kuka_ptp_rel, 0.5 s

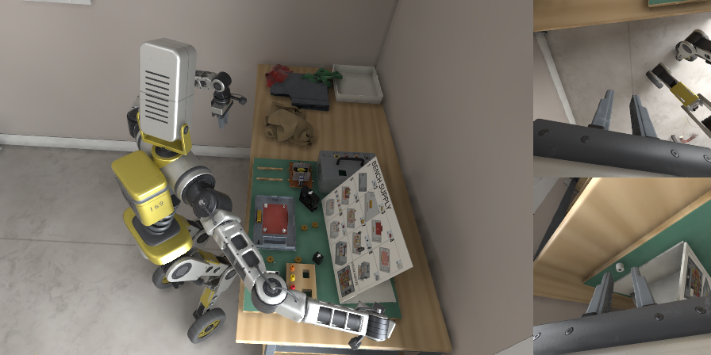R joints 127 101 -132 50 -61 71 -75, 302 -708 873, 49 17 -85, -33 94 0, 28. L joints 84 55 -73 118 92 -102 3, 383 212 964, 0 0 -100, -86 -50 0, 25. Torso joints 374. Base. Camera -249 -765 1988, 44 47 -76, 77 -63 5

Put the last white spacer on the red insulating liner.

R: PTP_REL {A1 -8.32, A2 -6.75, A3 -8.89, A4 -3.34, A5 17.83, A6 -7.39, A7 -5.55}
L: PTP_REL {A1 0.07, A2 0.01, A3 0.05, A4 0.03, A5 0.09, A6 -0.07, A7 0.03}
